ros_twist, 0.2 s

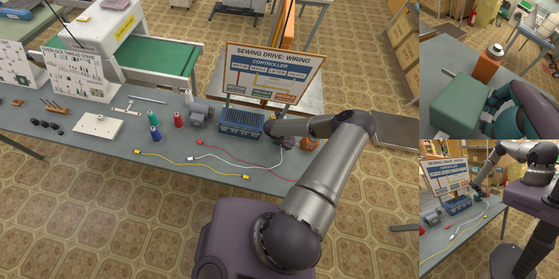R 585 -114 59, 19 -1 -98, 0 -100 1, 12, tips 15 33 124, 23 60 126, 6 60 125, -10 42 56, -22 42 51. Base. Camera 9 168 953, 49 12 -86, 23 -97 0

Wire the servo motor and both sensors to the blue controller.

twist: {linear: {x: 0.000, y: 0.000, z: 0.000}, angular: {x: 0.00, y: 0.00, z: 0.00}}
gripper: {position: 0.011}
thumb: {thumb_x: -0.016, thumb_y: -0.104, thumb_z: 0.037}
index: {index_x: 0.005, index_y: 0.061, index_z: 0.021}
middle: {middle_x: 0.004, middle_y: 0.053, middle_z: 0.023}
ring: {ring_x: 0.000, ring_y: 0.000, ring_z: 0.000}
little: {little_x: 0.000, little_y: 0.000, little_z: 0.000}
cmd_vel: {linear: {x: 0.000, y: 0.000}, angular: {z: 0.00}}
